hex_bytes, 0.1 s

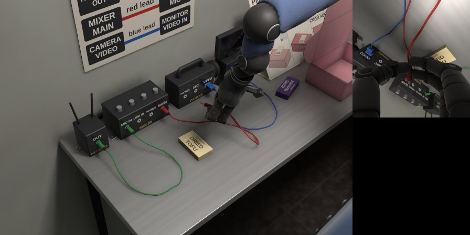R 113 794 893, -27 91 32, -25 26 -93, 0, tips 0 -13 158, 15 4 160, -15 12 161. Base. Camera 903, 0 68 73, 100 0 0

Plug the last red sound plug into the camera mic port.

7CC7378C18288DD94BFFF800800800800800800800800800800800800
